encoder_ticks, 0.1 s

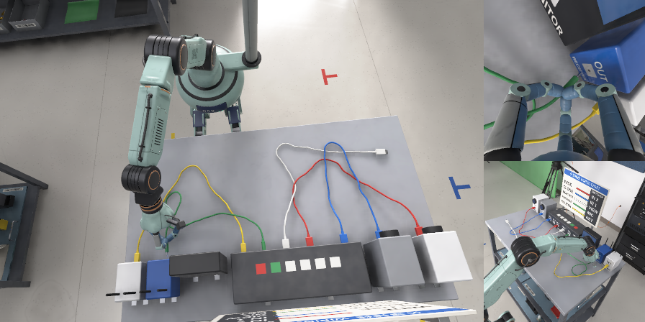R joints 13 23 70 13 43 41, 702 -117 37, 52 0 -86, 43 -87 26, 1, tips 0 -10 134, 5 3 130, -7 7 134. Torso joints 20. Base. Camera 846 165 948, -39 -3 -92, 8 99 -7
2193,2313,2845,2201,2536,2514,1,0,-10,134,5,3,130,-7,7,134,20,0,0,2048

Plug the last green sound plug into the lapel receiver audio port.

2193,2313,2845,2199,2535,2518,0,0,-3,128,1,0,127,1,-1,127,20,0,0,2048
